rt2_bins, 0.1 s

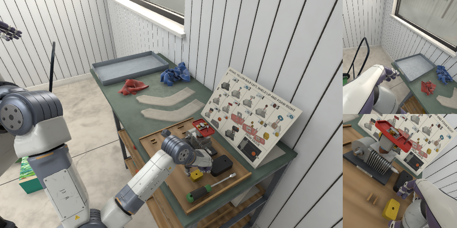R 272 -612 66, 0 0 -100, 69 -73 0, 57, tips 15 11 124, 24 83 125, 6 83 125, -10 40 66, -21 40 59. L 518 273 437, 25 -72 -64, -91 -41 11, 96, tips 15 12 123, 21 -106 124, 4 -106 125, -13 -107 122, -28 -104 102. Camera -219 -630 739, 75 18 -63, 23 -97 0

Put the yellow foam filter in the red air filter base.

0 128 127 123 128 128 128 105 128 128 128 128 128 128 128 128 128 128 128 128 128 128 128 128 128 128 128 128 128 0 128 128 128 128 128 128 128 128 128 128 128 128 128 128 128
